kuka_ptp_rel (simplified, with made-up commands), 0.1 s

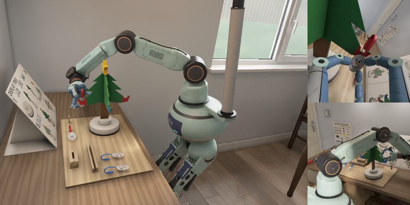R joints 29 60 66 64 102 -51, 529 -74 926, 3 97 -24, 100 -3 0, 33, tips 0 -26 133, 20 12 132, -21 12 132. Torso joints 249. Base. Camera 666 949 1372, -42 -82 -39, -90 42 9

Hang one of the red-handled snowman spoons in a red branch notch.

PTP_REL {A1 -0.47, A2 0.31, A3 0.11, A4 -0.16, A5 -0.45, A6 -0.11}
GRIP(18.1)
